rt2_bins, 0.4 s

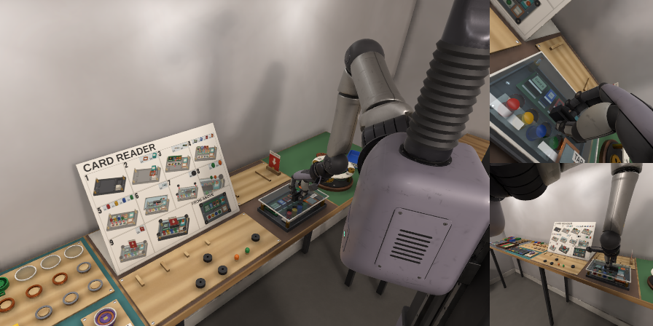R 259 -438 56, 2 -2 -100, 86 -50 3, 9, tips 13 29 105, 21 50 105, 5 51 105, -8 36 47. Base. Camera 170 487 724, 25 -82 -52, -94 -32 6

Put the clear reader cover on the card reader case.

0 128 128 119 128 128 128 255 128 128 128 128 128 128 128 128 128 128 128 128 128 128 128
